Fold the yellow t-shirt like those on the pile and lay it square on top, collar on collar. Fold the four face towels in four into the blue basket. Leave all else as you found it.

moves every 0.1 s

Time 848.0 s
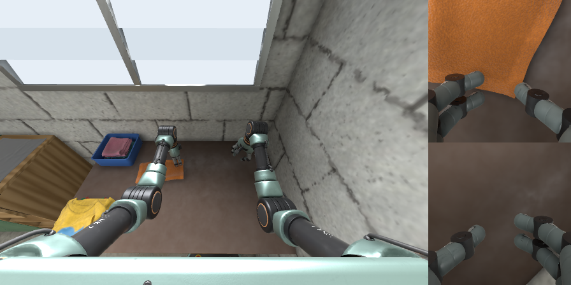C549 R535660363483598510431481570030t500476646i512523647m488523647e548617278 L446675367501600500466500594032t500525646i512475647m488476646e444612287 E500550

L480489493500486499500m500496500
L474491491500483498500
L474491491500483498500
L474491491500483498500
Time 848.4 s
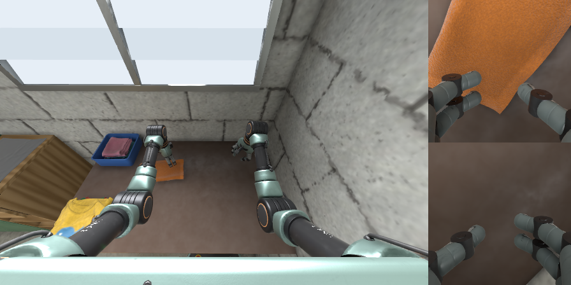C549 R535660363483598510431481570030t500476646i512523647m488523647e548617278 L436672364503600501444501583037t500528646i512473647m488473647e437615284 E500550

L475491492500484498500
L474491491500483498500
L475491491500483498500
L475491491500484498500
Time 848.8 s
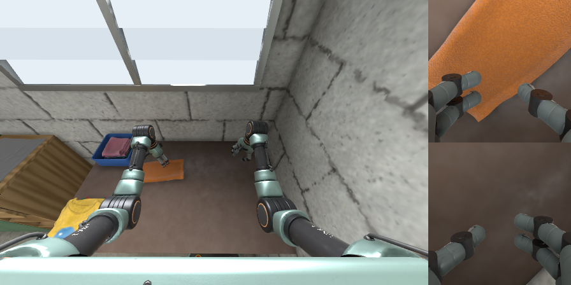C549 R535660363483598510431481570030t500476646i512523647m488523647e548617278 L426668361505600502426503567037t500528646i512473647m488473647e428616280 E500550

L474491491500484498500
L475491491500483499500
L475491492500483499500t500501500i500499500m500499500
L476496492499483498500
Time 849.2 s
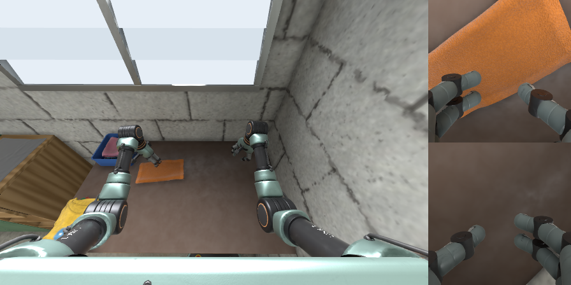C549 R535660363483598510431481570030t500476646i512523647m488523647e548617278 L415665358507600503412504548038t500528646i512473647m488473647e419616277 E500550

L477502492498484497500
L478505492498484497500t500501500
L478505493498484497500
L478504493498483497500
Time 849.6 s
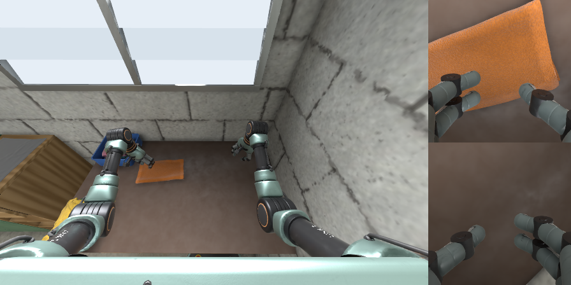C549 R535660363483598510431481570030t500476646i512523647m488523647e548617278 L406668355511599502404510526039t500529646i512472647m488472647e411614275 E500550

L479504493498484498500
L478504492498484498500
L479504492498484497500
L478504492498484497500
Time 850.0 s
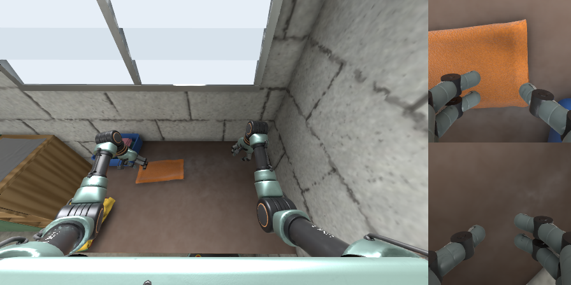C549 R535660363483598510431481570030t500476646i512523647m488523647e548617278 L396670352514599502401514502040t500529646i512472647m488472647e405612273 E500550

L480504493498485498500
L488502495498491499500
L496500497
hold
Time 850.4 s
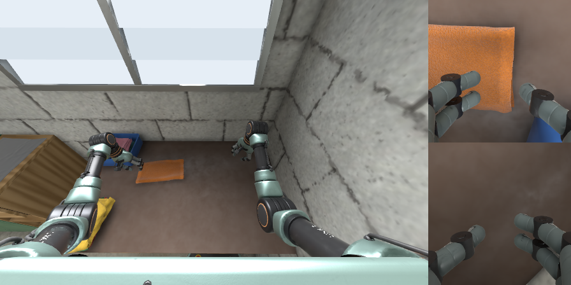C549 R535660363483598510431481570030t500476646i512523647m488523647e548617278 L392671351516599501402516490040t500529646i512472647m488472647e402610272 E500550

hold
hold
hold
L505511504500499502500t500503500i500496500m500496500
L509523507500499503500
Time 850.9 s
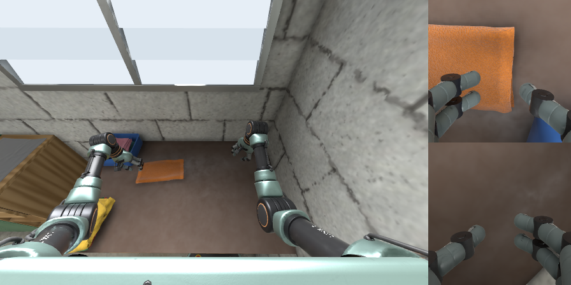C549 R535660363483598510431481570030t500476646i512523647m488523647e548617279 L392673352515599501402515490041t500530646i512472647m488472647e403610273 E500550

L510524506i500497500m500497500
L505517502
L501513499
L500512498
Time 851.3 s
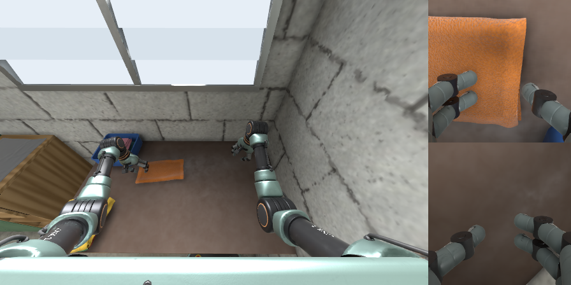C549 R535660363483598510431481570030t500476646i512523647m488523647e548617278 L394682353513599501401513490046t500532646i512469647m488469647e407611276 E500550

L500507499
L501502499
L501499499
hold
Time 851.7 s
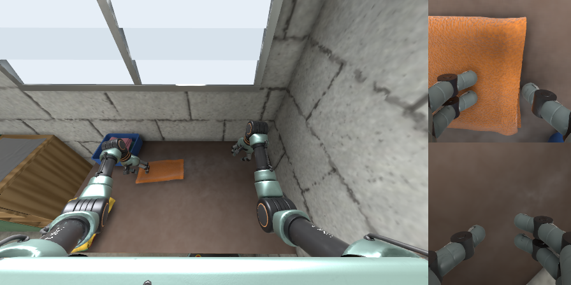C549 R535660363483598510431481570030t500476646i512523647m488523647e548617278 L394684353513599501401513490046t500532646i512469647m488469647e408611276 E500550

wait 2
L501499499
L501501499
L501502499
L501502499
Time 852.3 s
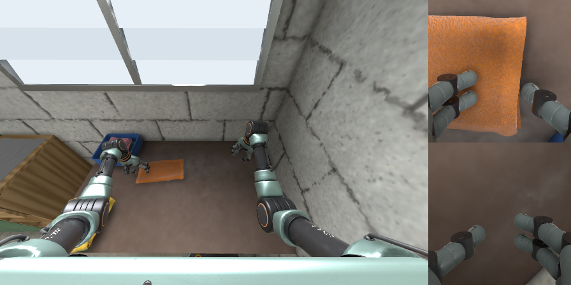C549 R535660363483598510431481570030t500476646i512523647m488523647e548617278 L394684353513599501401513490045t500532646i512469647m488469647e408611277 E500550

L502502499t500501500
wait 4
Lt500501500
hold
hold
L502502499t500498500i500502500m500502500
L503502499t500491499i500507499m500507499
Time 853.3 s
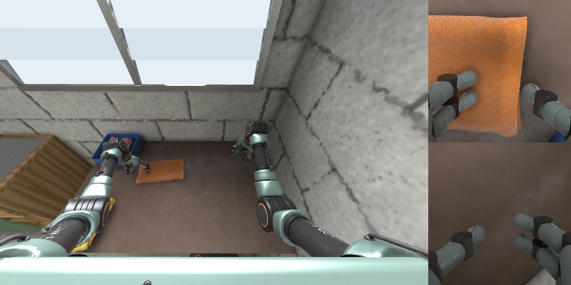C549 R535660363483598510431481570030t500476646i512523647m488523647e548617279 L394685354512599501401512490046t500532645i512469647m488469647e408611277 E500550

Lt500483496i500514497m500514497
L504502499501500498500t500473491i500521494m500521494
L504501499t500473489i500522493m500522493
L502500498500500498500t500485495i500516496m500515496
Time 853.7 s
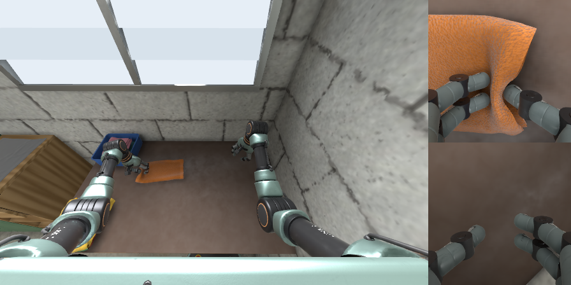C549 R535660363483598510431481570030t500476646i512523647m488523647e548617278 L395685354514599502402514490007t500509638i512485643m488485643e408611277 E500550

L502500498t500497502i500507500m500506500
L502501498500500498500t500502503i500503501m500502501
L503502499t500503503i500502501m500501501
L504502499500500498500t500506503i500498501m500497501
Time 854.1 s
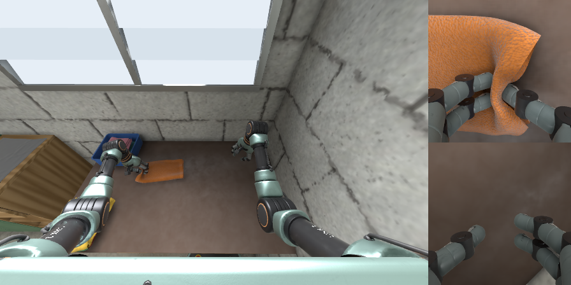C549 R535660363483598510431481570030t500476646i512523647m488523647e548617279 L396685354516599502402517490007t500511641i512487644m488487644e408611278 E500550

L505502498500500498500t500508504i500495502m500495502
L505502498500500497500t500508503i500493502m500493502
L505502498500500497500t500505503i500495503m500496503
L505502498500500497500i500496502m500497502
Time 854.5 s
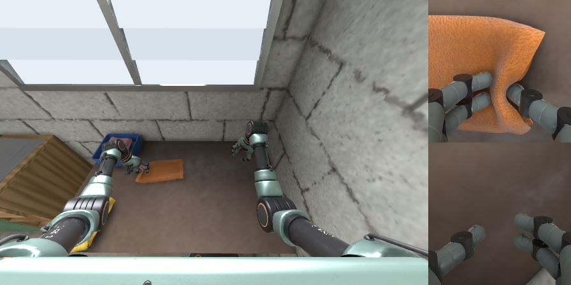C549 R535660363483598510431481570030t500476646i512523647m488523647e548617279 L397685354519598502402520490016t500516644i512484645m488483645e407610278 E500550

L505502498500500496500t500500501i500500501m500499501
L505503498500500496500t500490496i500508497m500508497
L505503499500500495500t500480491i500516494m500515494
L505502499501500495500t500474486i500521491m500521491
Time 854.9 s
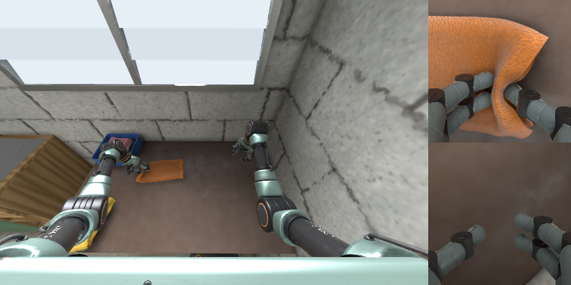C549 R535660363483598510431481570030t500476646i512523647m488523647e548617279 L398685354524597503404524490007t500511642i512488645m488487645e407610278 E500550

L503500499501500496500t500477487i500520491m500519491
Lt500479488m500518492
L502501498t500480489m500517493
Lm500516493
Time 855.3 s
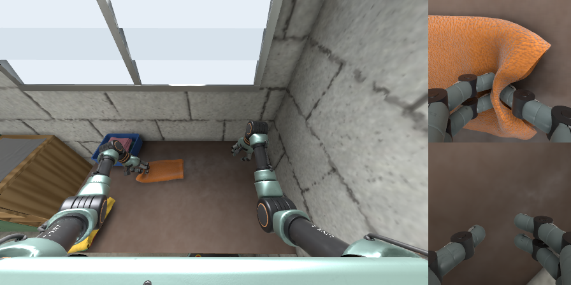C549 R535660363483598510431481570030t500476646i512523647m488523647e548617278 L398685354528596504404528490001t500508641i512490644m488490644e406609278 E500550

Li500517492
L502502498t500481490i500517493m500515493
Lt500482490
Lt500482491i500516493m500515494
Lt500479488i500519491m500517492
Li500520491m500518492
L503503498t500478487
hold
L502502498
Lm500518491
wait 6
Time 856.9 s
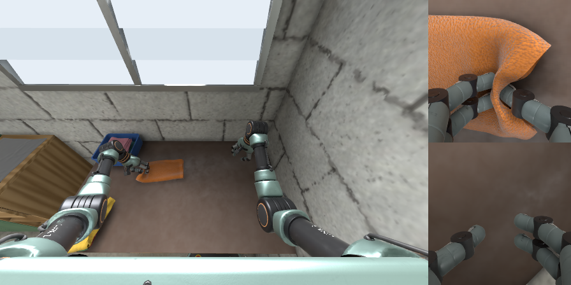C549 R535660363483598510431481570030t500476646i512523647m488523647e548617279 L398685354528596504404528490000t500508642i512490644m488490644e406609279 E500550

L503495498499500502500
L506491498499500504500
L508489498499501504500
L507487498499501504500t500478487i500520490m500518491
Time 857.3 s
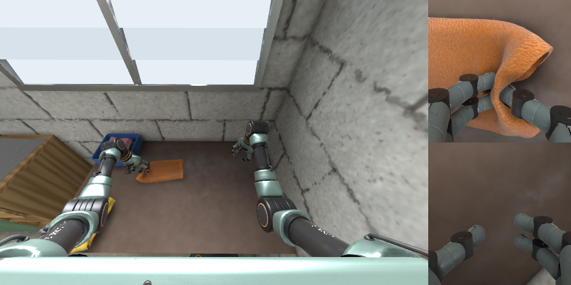C549 R535660363483598510431481570030t500476646i512523647m488523647e548617278 L400682354524597502403524491000t500507642i512490645m488491644e407611277 E500550

L507485499499500504500
L508484499500500505500
L509484500500500505500
L509485500499500505500m500519491
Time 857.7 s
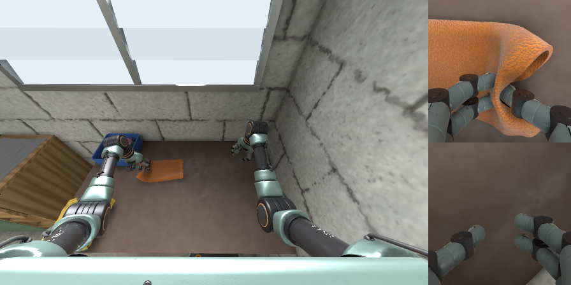C549 R535660363483598510431481570030t500476646i512523647m488523647e548617278 L403676354517599501402517490000t500507642i512490644m488491644e409613275 E500550

L513485501499500505500
L517486501500501505500
L519486500500501505500t500477486
L518487500499500504500
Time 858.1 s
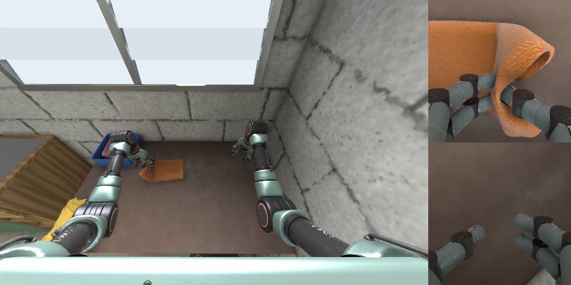C549 R535660363483598510431481570030t500476646i512523647m488523647e548617278 L410670354509600500401509491000t500508642i512491644m488491644e414615275 E500550

L511492500
L505496500500500501500
hold
hold
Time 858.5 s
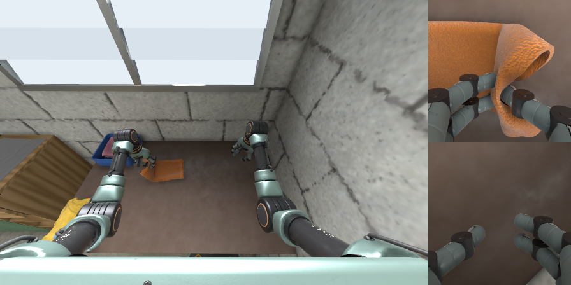C549 R535660363483598510431481570030t500476646i512523647m488523647e548617278 L411670355508600500401508491000t500508642i512491644m488491644e415616275 E500550

hold
hold
hold
L510499500500500503500
L519499501500500506500
